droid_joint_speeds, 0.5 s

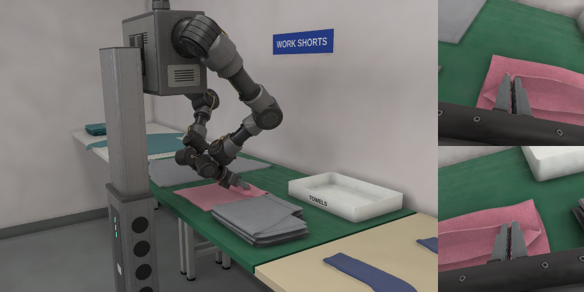R joints 50 -2 -148 95 -12 -103 159, 345 -77 50, 85 0 -53, 1 -100 0, 4. L joints 50 0 -148 97 -17 -104 164, 341 99 49, 84 0 -54, 0 -100 0, 5. Torso joints 945. Base. Camera -533 -1414 566, 48 85 -21, 87 -50 -3

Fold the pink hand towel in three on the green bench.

[-0.04, 0.00, 0.00, 0.07, 0.00, -0.11, 0.01, 1.00, -0.05, 0.01, 0.01, 0.06, -0.03, -0.13, 0.01, 1.00, 0.000, 0.000, 0.000, 0.000]
